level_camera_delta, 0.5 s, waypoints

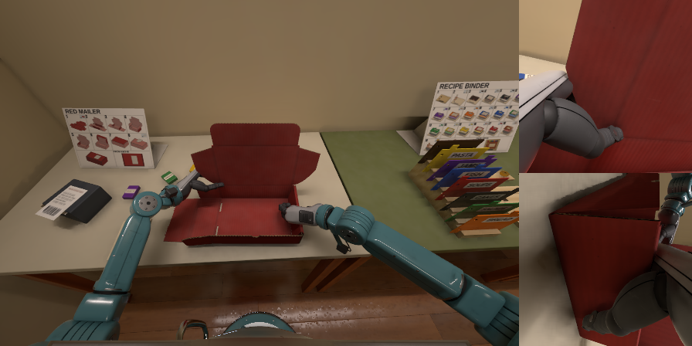R 109 535 324, -4 68 73, -100 -3 -3, 17, tips 16 26 127, 23 59 123, 4 57 123. L -133 482 386, 88 45 13, 12 6 -99, 0, tips 20 -42 122, 21 -53 126, 4 -53 125. Base. Head 0 48. Camera 566, 0 74 67, 100 0 0

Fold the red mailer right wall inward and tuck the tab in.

R496500503502497503516t499496497i499512502m500511502 L501516496497501502500t500469482i497529485m501512493 B500500500 E499500
